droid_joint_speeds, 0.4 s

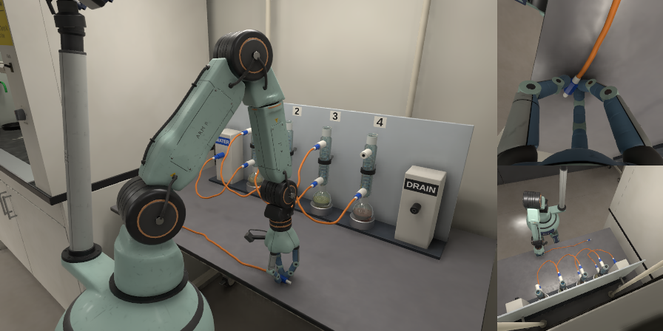R joints 21 25 138 -13 7 -6, 276 -138 16, 0 -9 -100, 100 -2 1, 7, tips 0 -25 146, 4 1 146, -5 1 147. Torso joints 264. Base. Camera -368 -545 629, 72 59 -35, 63 -77 -1

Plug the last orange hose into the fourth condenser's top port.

[0.00, -0.04, 0.00, 0.08, 0.05, -0.08, 0.68, 0.000, -0.002, 0.002, 0.001, 0.001, 0.003, 0.000, 0.000, 0.003, 0.000, 0.000, 0.000, 0.000]
